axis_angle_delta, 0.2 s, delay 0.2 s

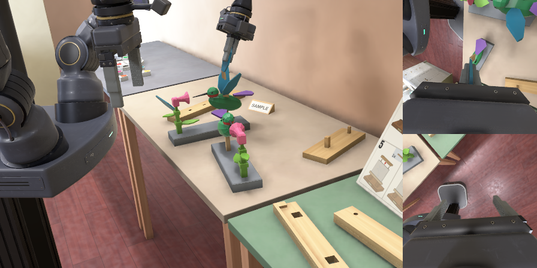R 406 -331 400, 0 0 -100, 0 -100 0, 110. L 510 280 297, -31 -39 -87, 73 48 -48, 4. Base. Camera 696 -1085 633, -19 90 -39, 98 17 -10

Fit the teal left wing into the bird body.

right position: 0.0 0.0 0.0
left position: 1.9 -7.4 -5.6; rotation: -0.50 0.07 -0.86 10.5; gripper: 0.0
base: 0.0 0.0 0.0
